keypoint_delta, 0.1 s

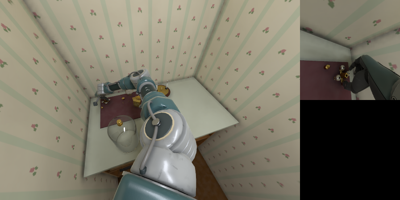R -390 645 573, 12 94 32, -93 0 36, 23, tips 15 20 124, 15 73 126, 6 43 74, -10 41 66, -22 39 60. Base. Head -73 49. Camera 696, 0 75 66, 100 0 0

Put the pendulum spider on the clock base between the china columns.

R500513500495501502506501498t500504500i500495500m500500501l500500500 B500500500
